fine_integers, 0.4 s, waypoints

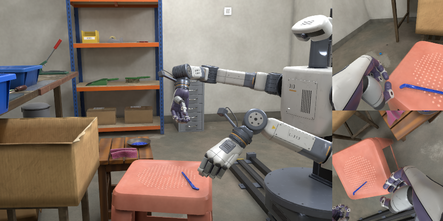R 614 -135 622, 11 91 -39, 24 -41 -88, 18, tips 15 30 124, 21 63 125, 4 63 126, -12 65 122, -28 66 109. L 687 195 509, 23 -37 -90, -90 -44 -5, 0, tips 17 -36 106, 18 -57 108, 6 -43 74, -10 -40 66, -21 -39 60. Camera 1120 978 898, -36 -91 -20, -93 37 -1
61445,-13499,62225,-19785,-1695,-2680,1849,1500,2988,12433,2097,6327,12520,402,6347,12551,-1249,6458,12184,-2767,6645,10915,68674,19531,50892,24437,-15427,5964,0,1747,-3633,10629,1847,-5697,10768,637,-4337,7442,-1000,-4013,6602,-2095,-3880,5973

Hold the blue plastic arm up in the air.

58665,-12320,63116,-20029,-1641,-1031,1850,1504,2901,12450,2096,6244,12566,402,6406,12555,-1249,6503,12181,-2748,6684,10917,68824,19321,47898,24415,-15563,5762,13,1740,-3651,10625,1830,-5768,10730,618,-4334,7459,-942,-3980,6603,-2074,-3887,5964
